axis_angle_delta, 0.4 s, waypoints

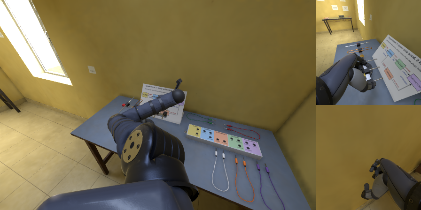R 451 -303 202, 68 19 -71, 26 -96 0, 25, tips 16 19 107, 16 74 107, 6 44 74, -10 41 66, -22 39 59. L 199 725 309, 29 50 -81, 87 -50 0, 32, tips 15 -15 124, 15 -79 126, 7 -43 74, -10 -40 66, -22 -39 59. Base. Head 82 36. Camera 62 87 767, 11 80 -59, 99 -14 0

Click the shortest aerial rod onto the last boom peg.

right position: 0.0 0.0 0.0; rotation: -0.08 0.56 0.82 0.2; gripper: 2.5; thumb: 0.0 0.0 -0.1; index: 0.1 0.0 0.0; middle: 0.0 0.0 0.0; ring: 0.0 0.0 -0.1; little: 0.0 0.0 0.0
left position: 0.0 0.1 3.1; rotation: -0.91 0.39 0.11 0.9; gripper: 3.2; thumb: 0.0 0.0 0.0; index: 0.0 0.0 0.0; middle: 0.0 0.0 0.0; ring: 0.0 0.0 0.0; little: 0.0 0.0 0.0
base: 0.0 0.0 0.0
